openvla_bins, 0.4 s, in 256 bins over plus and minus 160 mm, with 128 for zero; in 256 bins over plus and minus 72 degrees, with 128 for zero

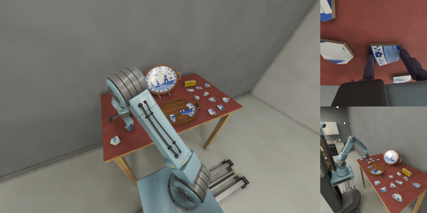R -227 118 752, 0 72 69, 61 55 -57, 54. Base. Camera 625, 0 -72 -69

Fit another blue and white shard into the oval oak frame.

134 120 120 128 124 124 180 128 128 128
